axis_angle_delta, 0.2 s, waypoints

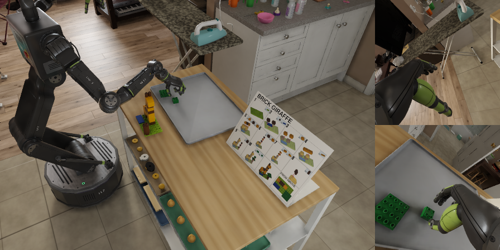R 507 -454 64, -1 -2 -100, 92 -38 0, 43, tips 15 18 124, 23 76 125, 7 76 125, -10 40 66, -21 40 59. L 444 259 335, 0 0 -100, -100 0 0, 96, tips 15 12 123, 21 -106 124, 4 -106 125, -13 -107 122, -28 -104 102. Base. Camera -293 -1510 1070, 47 56 -69, 76 -65 0

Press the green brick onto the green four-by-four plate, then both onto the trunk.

right position: -0.1 0.0 -0.4; rotation: 0.79 -0.58 -0.21 0.1; gripper: 4.4; thumb: 0.0 0.0 0.0; index: 0.0 0.0 0.0; ring: 0.0 0.0 0.0; little: 0.0 0.0 0.0
left position: 0.1 0.0 0.0
base: 0.0 0.0 0.0
